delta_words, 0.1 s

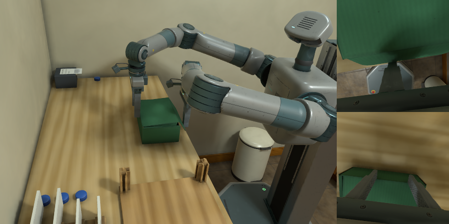R -100 621 1064, -1 100 2, -19 -3 98, 84. L 121 678 1052, 0 100 0, -18 0 98, 0. Base. Camera 711, 3 51 86, 100 -7 0

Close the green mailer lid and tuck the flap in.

R right 1 down 9 away 1 tipnear 1 open 1 L left 19 up 18 near 2 tipaway 0 B500500500
